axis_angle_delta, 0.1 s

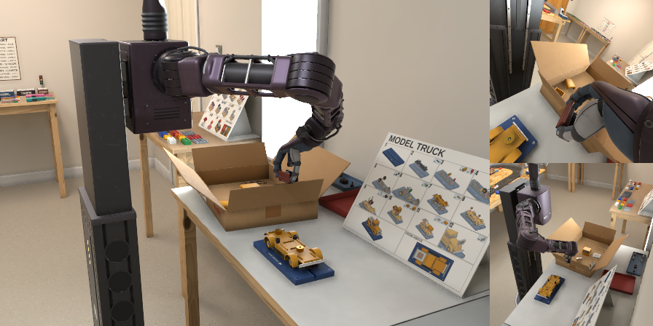R 341 -162 174, -20 -5 -98, -24 97 0, 39, tips 13 12 104, 20 64 105, 5 64 105, -9 35 48, -18 35 43. Base. Camera -273 -1261 575, 39 88 -28, 91 -41 -1

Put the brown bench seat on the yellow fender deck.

position: -0.9 -2.0 -1.1; rotation: 0.00 0.00 -1.00 15.0; gripper: 2.4; thumb: 0.1 1.6 -0.3; index: -0.1 -0.7 -0.1; middle: 0.0 -0.8 -0.2; ring: 0.0 0.0 0.0; little: 0.0 0.0 0.0
base: 0.0 0.0 0.0
